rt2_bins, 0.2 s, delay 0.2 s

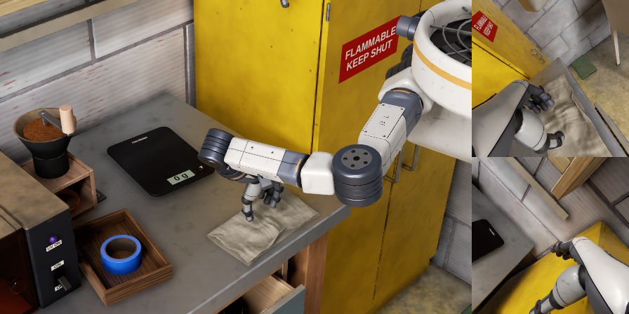R 462 80 357, 0 0 -100, 100 0 0, 96, tips 15 -12 123, 21 106 124, 4 106 125, -13 107 122, -28 104 102. L 262 384 65, 1 -1 -100, 19 98 -1, 46, tips 15 -16 124, 21 -77 125, 4 -77 125, -13 -78 121, -28 -80 110. Camera -358 1417 1081, 44 -67 -59, -83 -56 1

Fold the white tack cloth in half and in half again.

0 128 128 128 128 128 128 0 128 128 128 128 128 128 128 128 128 128 128 128 128 128 128 128 124 112 128 128 128 133 128 128 128 128 128 128 128 128 128 128 128 128 128 128 128
